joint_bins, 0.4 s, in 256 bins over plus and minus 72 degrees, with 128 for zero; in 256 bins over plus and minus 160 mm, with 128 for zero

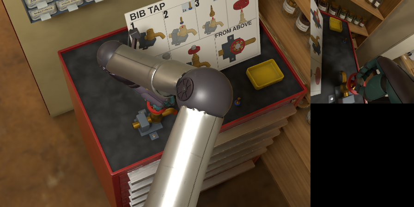R joints 29 63 42 86 110 -83 -27, 539 -123 154, 0 0 -100, -41 -91 0, 13, tips 15 31 124, 24 60 126, 6 60 125, -10 42 56, -22 41 51. Torso joints 964. Base. Camera 1 29 1300, 42 -11 -90, -19 -98 4

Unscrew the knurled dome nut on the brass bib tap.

143 115 127 161 79 172 91 1 128 128 128 128 128 128 128 128 128 128 128 128 128 128 128 128 128 128 128
